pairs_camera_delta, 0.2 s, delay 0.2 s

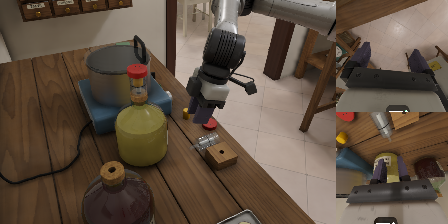R 75 5 679, -24 81 54, 27 59 -76, 28. L 419 59 264, -3 77 64, 3 -64 77, 94. Camera 555, 0 -79 -61

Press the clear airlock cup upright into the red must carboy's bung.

R: position x=-3 y=+33 z=+32 rotation rx=-1.2 ry=-11.3 rz=-4.7 | L: position x=+0 y=+0 z=+0
